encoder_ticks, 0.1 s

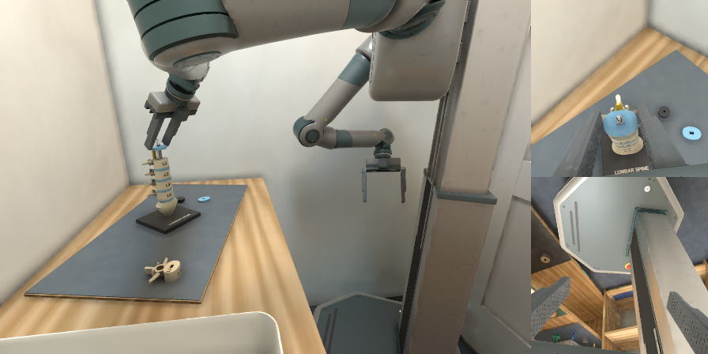R joints 44 -13 147 130 -44 -99 -56, 45 -220 767, -10 52 -85, -99 0 12, 128. L joints 70 57 -82 117 -137 62 58, 681 276 1054, 64 -13 -76, -20 -98 0, 46. Torso joints 845. Base. Camera 111 863 1192, 36 -88 -31, -93 -37 -2
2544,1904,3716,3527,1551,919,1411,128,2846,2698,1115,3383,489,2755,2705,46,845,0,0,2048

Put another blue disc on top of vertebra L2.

2544,1904,3716,3527,1551,919,1410,128,2838,2696,1114,3380,479,2750,2707,36,845,0,0,2048
